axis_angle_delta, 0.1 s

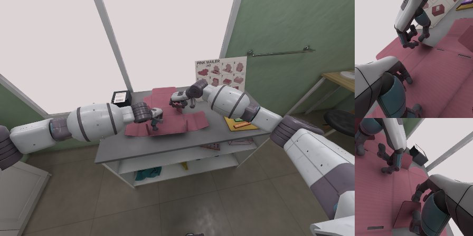R 829 -101 43, 26 -3 -97, 48 87 10, 0, tips 21 43 131, 32 66 135, 9 56 79. L 707 45 14, 0 -1 -100, -93 36 -1, 37, tips 23 -19 143, 22 -98 145, 8 -54 93. Base. Head -8 49. Camera 200 -11 636, 66 -9 -75, -14 -99 0

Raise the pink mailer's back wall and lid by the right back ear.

right position: -1.4 0.3 0.1; rotation: 0.92 0.33 0.21 0.4; thumb: 0.6 1.2 -0.4; index: -0.2 -1.2 -0.8; middle: 0.0 0.0 0.0
left position: -0.3 0.2 -2.2; rotation: 0.32 0.95 0.07 0.9; gripper: 2.2; thumb: 0.3 -0.3 0.0; index: 0.1 0.4 0.1; middle: 0.0 0.0 0.0
base: 0.0 0.0 0.0
